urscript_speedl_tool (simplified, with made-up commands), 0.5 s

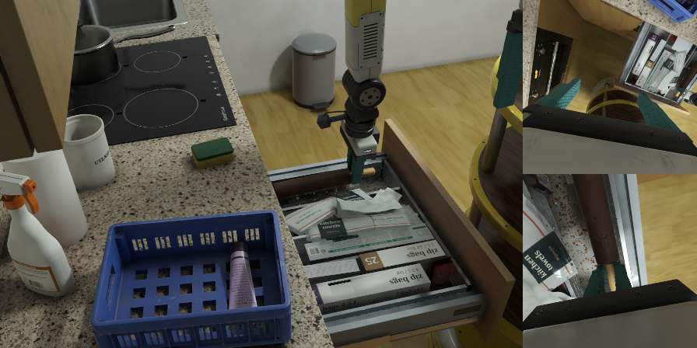R 185 820 1019, 0 99 12, -22 -12 97, 16. L 302 349 517, 0 100 0, -36 0 93, 110. Camera 865, -3 62 78, 100 5 0

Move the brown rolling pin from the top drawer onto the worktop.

right: speedl(in_tool([-0.032, 0.012, -0.182, -0.01, -0.28, -0.04]), a=5)
right: rq_move(254)
left: speedl(in_tool([0.000, 0.000, 0.000, 0.00, 0.00, 0.00]), a=5)
left: rq_move(0)
